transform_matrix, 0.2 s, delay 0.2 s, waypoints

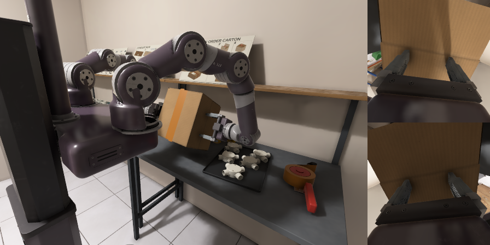R 475 -148 195, 16 98 -8, -45 0 -89, 94. L 476 103 195, 16 -98 -8, 45 0 90, 94. Base. Camera -200 -561 456, 74 60 -30, 64 -77 2
right matrix: 0.877 -0.452 0.163 0.475 -0.184 -0.001 0.983 -0.148 -0.444 -0.892 -0.084 0.195; gripper: 0.094
left matrix: 0.880 0.446 0.164 0.476 0.184 -0.002 -0.983 0.103 -0.438 0.895 -0.084 0.195; gripper: 0.094
base: 0.000 0.000 0.000

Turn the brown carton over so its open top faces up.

right matrix: 0.990 0.061 -0.128 0.484 0.129 -0.004 0.992 -0.146 0.060 -0.998 -0.012 0.173
left matrix: 0.990 -0.066 -0.121 0.486 -0.122 -0.005 -0.993 0.098 0.065 0.998 -0.013 0.173
